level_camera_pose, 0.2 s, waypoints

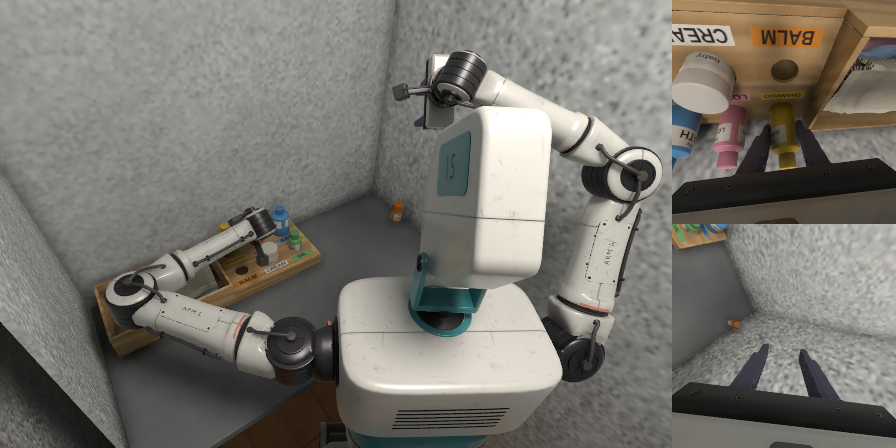R 207 369 822, 0 58 82, -1 -82 58, 57. L -282 782 800, -50 71 50, -71 0 -71, 44. Base. Camera 1666, 3 66 75, 100 -4 0
R552592456500558582499418558057 L430695450450571550429500429044 B500500500

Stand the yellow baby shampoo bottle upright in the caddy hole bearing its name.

R552593455500558581500419558057 L430697450450571550429500429042 B500500499
